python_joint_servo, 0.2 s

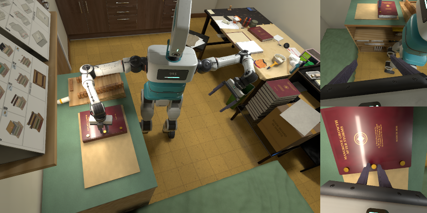R joints 71 80 -71 102 87 -91 24, 408 -448 66, 0 0 -100, 3 100 0, 28. L joints 55 106 -35 123 -41 80 -43, 307 293 258, 13 -58 -80, -93 -35 10, 128. Torso joints 376. Base. Camera 986 -248 1151, -58 14 -80, 8 99 12
right.servo_j([1.233, 1.389, -1.236, 1.788, 1.511, -1.584, 0.415])
right.gripper.move(0.028)
left.servo_j([0.963, 1.856, -0.613, 2.152, -0.721, 1.390, -0.759])
left.gripper.move(0.128)
torso.move(0.376)
base.move(0.000, 0.000, 0.000)

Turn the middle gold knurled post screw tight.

right.servo_j([1.228, 1.389, -1.239, 1.787, 1.508, -1.576, 0.415])
